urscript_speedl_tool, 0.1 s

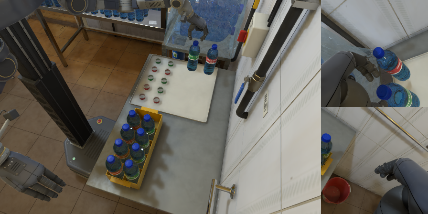R -346 637 182, 0 100 0, 92 0 -40, 96, tips 15 -12 123, 21 106 124, 4 106 125, -13 107 122, -28 104 102. L 191 753 962, 0 100 0, -100 0 4, 43, tips 15 -18 124, 23 -75 125, 7 -76 125, -10 -40 66, -22 -39 59. Base. Camera 995, -1 83 56, 100 1 0

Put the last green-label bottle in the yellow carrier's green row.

speedl(in_tool([0.000, 0.000, 0.000, 0.00, 0.00, 0.00]), a=5) # right
rq_move(0) # right
set_thumb([0.000, 0.000, 0.000]) # right
set_index([0.000, 0.000, 0.000]) # right
set_middle([0.000, 0.000, 0.000]) # right
set_ring([0.000, 0.000, 0.000]) # right
set_little([0.000, 0.000, 0.000]) # right
speedl(in_tool([-0.006, -0.003, 0.005, -0.07, 0.02, -0.07]), a=5) # left
rq_move(140) # left
set_thumb([0.000, 0.000, 0.000]) # left
set_index([0.000, 0.000, 0.000]) # left
set_middle([0.000, 0.000, 0.000]) # left
set_ring([0.000, 0.000, 0.000]) # left
set_little([0.000, 0.000, 0.000]) # left
set_base([0.000, 0.000, 0.00])
